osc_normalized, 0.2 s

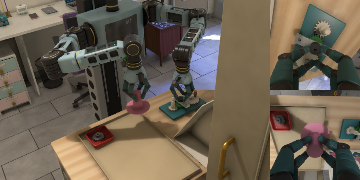R 466 -212 177, 0 0 -100, 10 99 0, 13, tips 19 -15 130, 19 14 131, -19 15 130, -19 -15 131. L 490 35 62, 1 0 -100, -96 -29 -1, 20, tips 19 19 130, 19 -18 130, -19 -6 127, -19 4 126. Base. Camera 1233 -799 862, -66 50 -56, 64 77 -7

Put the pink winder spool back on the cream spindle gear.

[0.000, 0.000, 0.000, 0.000, 0.000, 0.000, 0.99, 0.000, 0.000, 0.000, 0.000, 0.000, 0.000, 0.000, 0.000, 0.000, 0.000, 0.000, 0.000, 0.017, 0.002, 0.000, 0.002, 0.002, -0.241, 0.90, 0.000, 0.000, 0.000, 0.000, 0.000, 0.000, 0.000, 0.000, 0.000, 0.000, 0.000, 0.000, 0.000, 0.000, 0.000]
